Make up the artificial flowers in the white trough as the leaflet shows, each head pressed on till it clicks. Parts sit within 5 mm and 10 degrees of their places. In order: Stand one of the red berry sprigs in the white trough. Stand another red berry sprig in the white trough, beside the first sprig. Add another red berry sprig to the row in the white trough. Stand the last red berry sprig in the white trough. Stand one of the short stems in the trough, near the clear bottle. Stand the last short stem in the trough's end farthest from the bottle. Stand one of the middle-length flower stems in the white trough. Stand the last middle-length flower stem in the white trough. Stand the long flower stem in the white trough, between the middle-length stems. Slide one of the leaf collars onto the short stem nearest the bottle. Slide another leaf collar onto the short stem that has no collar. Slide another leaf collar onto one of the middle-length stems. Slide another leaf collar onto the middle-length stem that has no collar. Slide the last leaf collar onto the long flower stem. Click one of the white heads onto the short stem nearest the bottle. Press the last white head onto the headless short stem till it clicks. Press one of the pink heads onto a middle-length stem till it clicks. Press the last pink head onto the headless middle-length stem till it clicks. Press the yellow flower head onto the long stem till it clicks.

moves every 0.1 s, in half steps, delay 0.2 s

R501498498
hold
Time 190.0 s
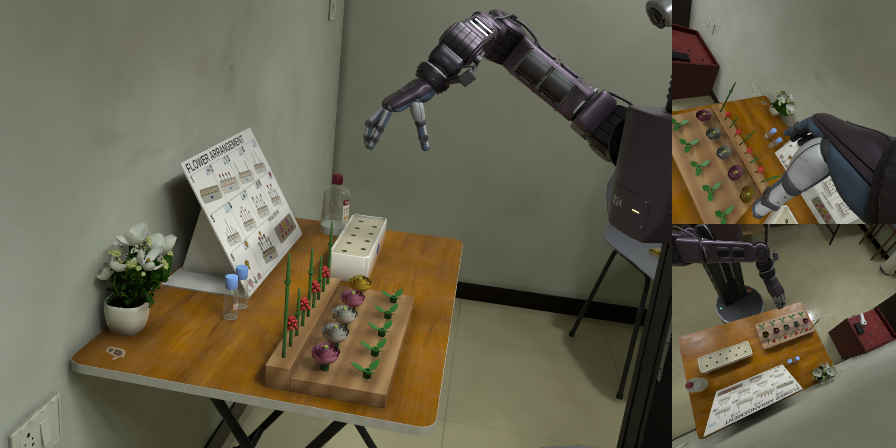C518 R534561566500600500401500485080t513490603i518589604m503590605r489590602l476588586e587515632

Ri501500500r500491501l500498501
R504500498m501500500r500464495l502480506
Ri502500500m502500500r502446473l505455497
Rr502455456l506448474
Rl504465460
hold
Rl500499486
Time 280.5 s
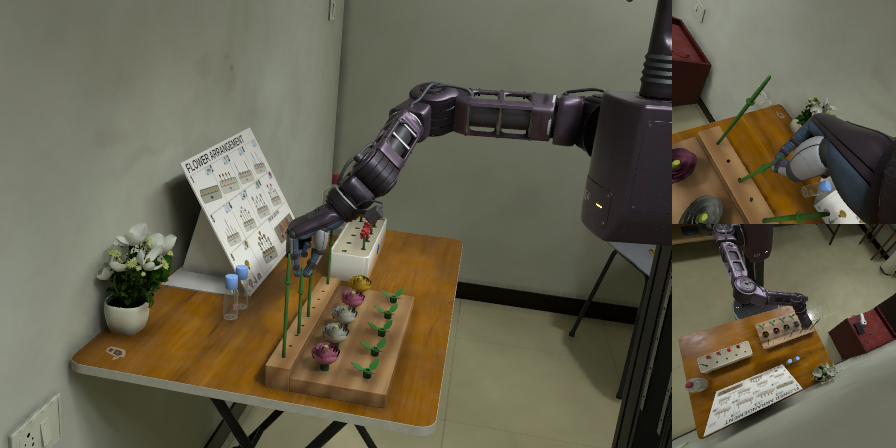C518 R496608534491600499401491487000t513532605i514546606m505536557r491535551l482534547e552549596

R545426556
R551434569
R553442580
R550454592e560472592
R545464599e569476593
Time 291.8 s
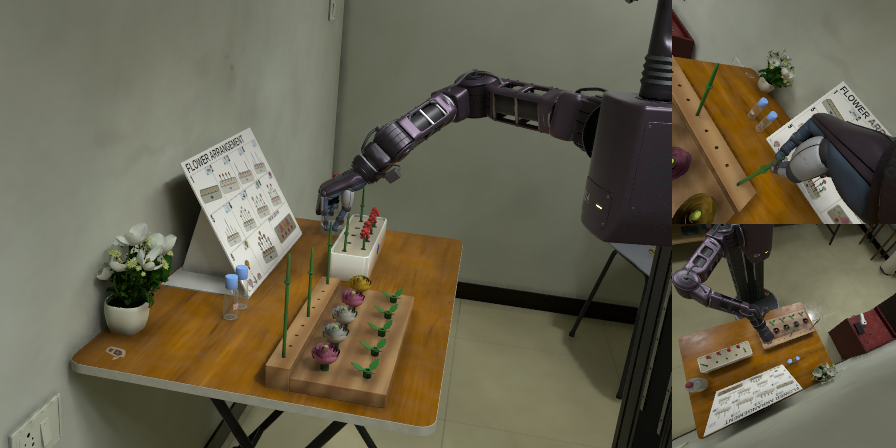C518 R508608591491600499401491487000t513532605i514546606m505536562r491534555l482533550e582546639

Rt501507498i501492498m500500497
Rm500500497r500500497l500500498
Ri500494498l500500498
hold
R501498498
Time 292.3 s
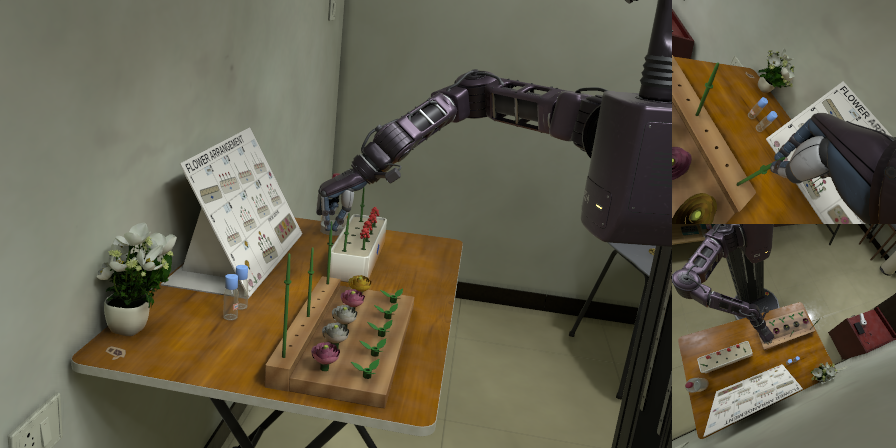C518 R508608591491600499401491487000t513532605i514545606m506536560r491534553l482533548e582546639

R501494498i501493498m500500499r500501499l500501499
R501486498
R501476498
R503464499
R501450506
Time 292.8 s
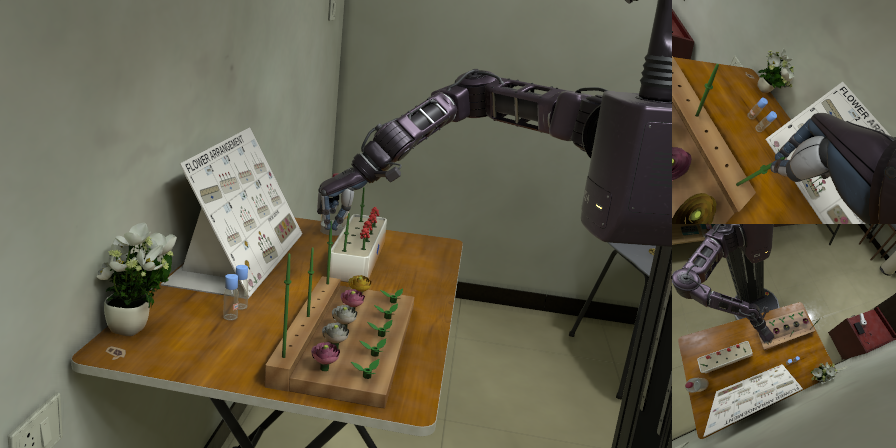C518 R508607591492600499401491487000t513532605i514545606m506536558r492534551l482534546e582545639

R500440514
R499430528
R498424539
R497422555e536472519
R497426570e538474518
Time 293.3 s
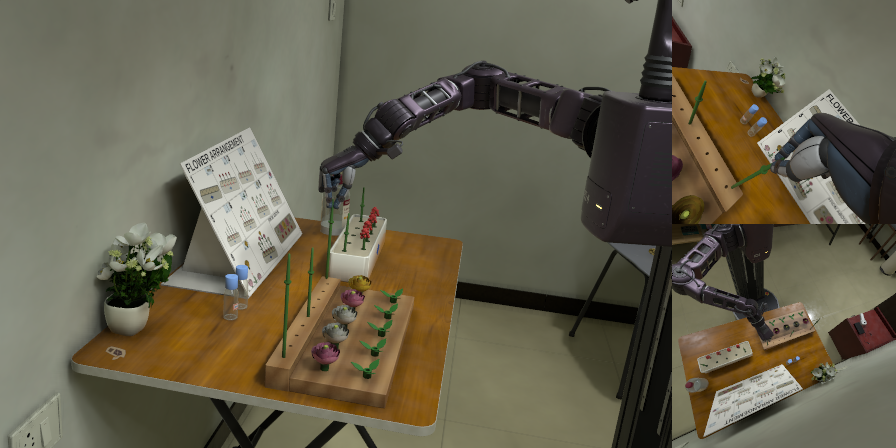C518 R507596594491600499401491487000t513532605i514545606m506536558r492534551l482534546e585541641

R498434587
R502442599
R508452608
R513462611500498500500
R520472616
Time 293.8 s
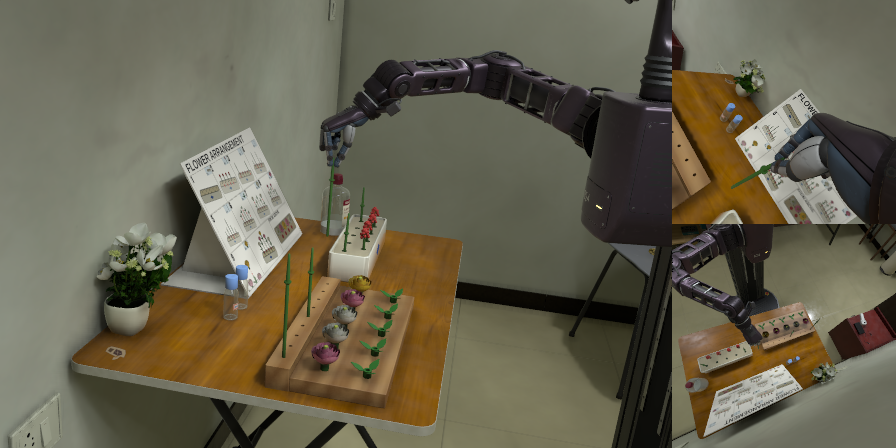C518 R507579612491600499401491487000t513532605i514545606m506536558r492534551l482534546e594536646

R527482616
R536496614
R540508610
R543520602
R545530596
